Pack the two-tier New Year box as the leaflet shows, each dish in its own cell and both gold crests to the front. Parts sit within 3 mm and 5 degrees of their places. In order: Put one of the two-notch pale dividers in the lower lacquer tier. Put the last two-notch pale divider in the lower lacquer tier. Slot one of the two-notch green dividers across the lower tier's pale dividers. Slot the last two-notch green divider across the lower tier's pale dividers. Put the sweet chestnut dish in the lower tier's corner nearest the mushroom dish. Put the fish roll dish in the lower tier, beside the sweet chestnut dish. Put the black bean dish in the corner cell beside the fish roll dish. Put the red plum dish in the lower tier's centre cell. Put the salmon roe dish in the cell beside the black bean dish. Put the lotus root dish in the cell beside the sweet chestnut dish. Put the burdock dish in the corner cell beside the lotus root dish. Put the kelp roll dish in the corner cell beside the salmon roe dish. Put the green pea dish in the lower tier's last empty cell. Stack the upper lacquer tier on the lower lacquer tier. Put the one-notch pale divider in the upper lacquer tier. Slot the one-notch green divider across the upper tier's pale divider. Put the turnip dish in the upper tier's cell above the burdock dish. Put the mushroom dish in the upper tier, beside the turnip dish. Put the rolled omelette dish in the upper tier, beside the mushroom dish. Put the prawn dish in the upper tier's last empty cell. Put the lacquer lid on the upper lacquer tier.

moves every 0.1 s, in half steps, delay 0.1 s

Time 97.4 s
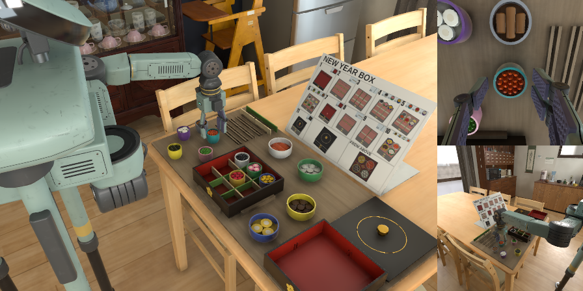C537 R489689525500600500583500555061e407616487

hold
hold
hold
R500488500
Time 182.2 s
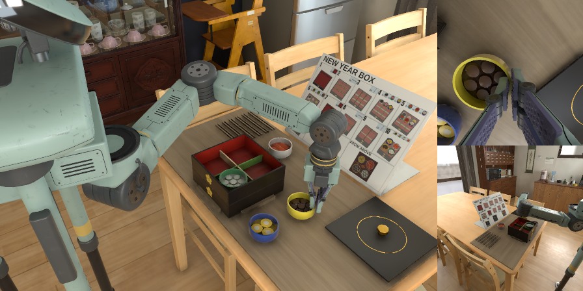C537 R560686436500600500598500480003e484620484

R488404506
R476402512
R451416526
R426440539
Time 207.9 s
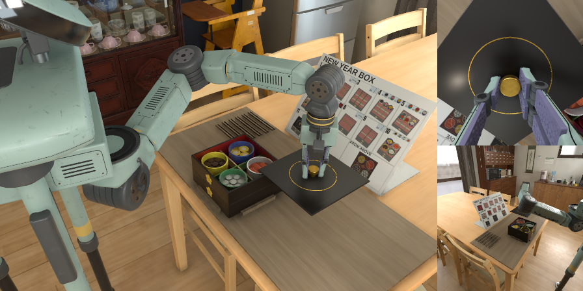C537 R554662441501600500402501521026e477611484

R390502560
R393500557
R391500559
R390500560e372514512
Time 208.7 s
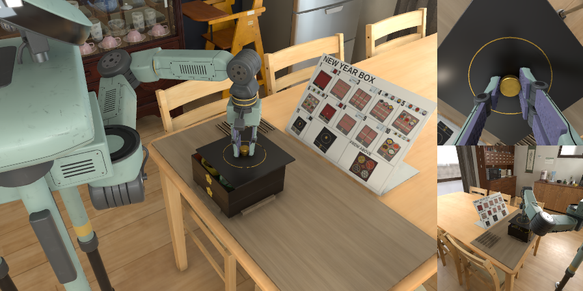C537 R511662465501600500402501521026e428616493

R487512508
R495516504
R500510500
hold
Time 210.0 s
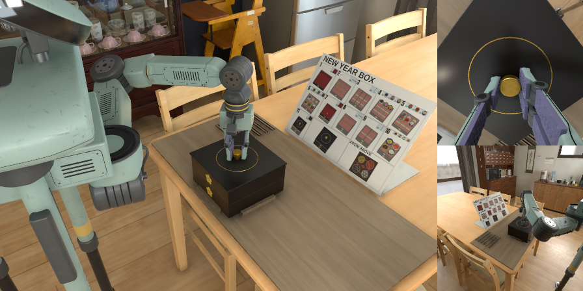C537 R508668466500600500402500521026e423620493

hold
hold
R500502500500500500511
hold
hold
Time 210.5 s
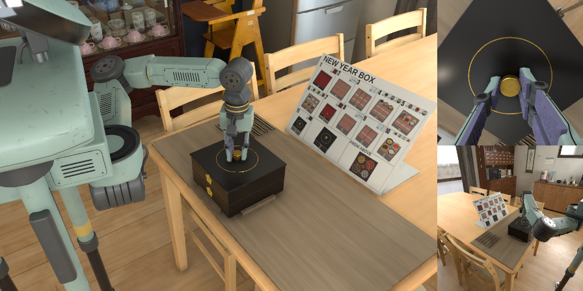C537 R508668466500600500402500521026e423620493

hold
hold
hold
R500494500
R500480500
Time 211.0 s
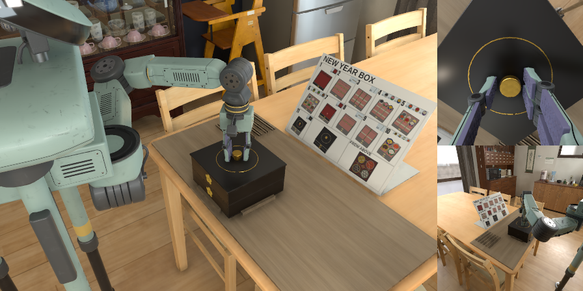C537 R508668466500600500402500521037e423620493

R499456502500500500540
R496426502500500500540
R484406511500500500540
R465396527500500500540e471456479
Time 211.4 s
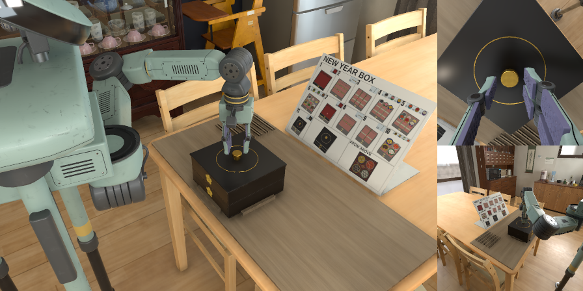C537 R508660466501600500402501521040e423616492

R444410545500500500540e437446463
R422432562500500500540e417466461
R413460567499500502540e414486461
R418482564499500502540e420492460
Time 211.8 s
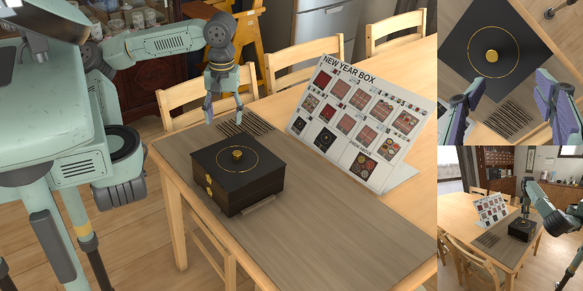C537 R497641475501600500402501521073e411607485

R440496547502500501538e441496469
R464500528502500501500e468502483
R485502514e489502494
hold
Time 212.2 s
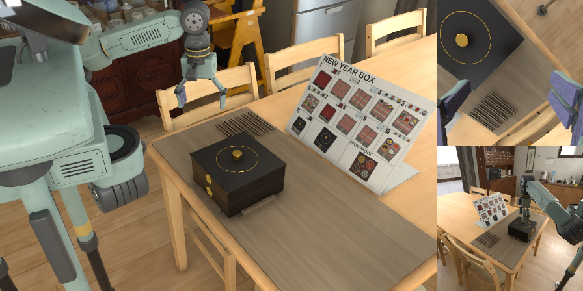C537 R483638485501600500402501521113e398607479

hold
hold
hold
hold
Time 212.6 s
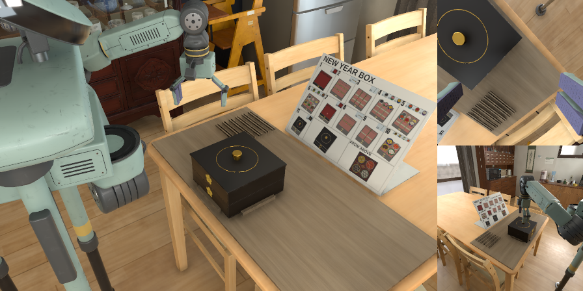C537 R483638486501600500402501521120e398607479

hold
hold
hold
hold
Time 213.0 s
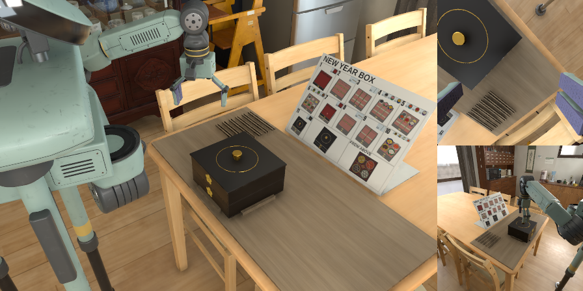C537 R483639486500600500402500521120e398607479

hold
hold
hold
hold
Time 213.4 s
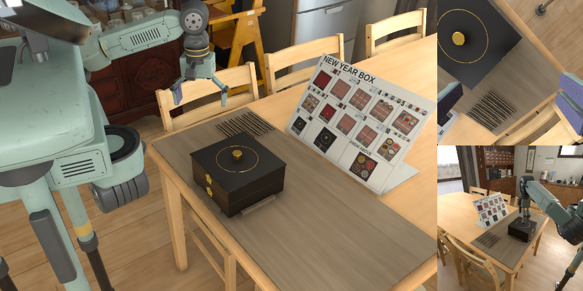C537 R483639486500600500402500521120e398607479

done
